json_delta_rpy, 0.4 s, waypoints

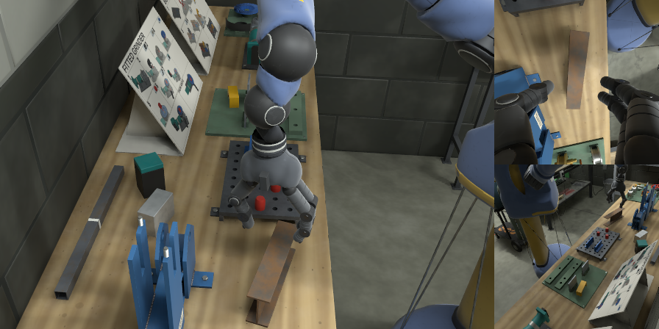R 646 -223 160, -7 7 -99, -64 76 10, 82, tips 0 -53 177, 15 52 178, -15 52 178. Camera 1110 360 868, -45 -66 -61, -84 54 3

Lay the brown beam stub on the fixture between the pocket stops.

{"arm": {"position": {"x": 2.1, "y": 8.5, "z": -47.0}, "rotation": {"roll": 1.0, "pitch": -0.3, "yaw": -1.5}, "thumb": {"thumb_x": 0.0, "thumb_y": -0.6, "thumb_z": -0.7}, "index": {"index_x": 0.0, "index_y": 0.2, "index_z": 0.3}, "middle": {"middle_x": 0.0, "middle_y": -0.3, "middle_z": 0.0}}}
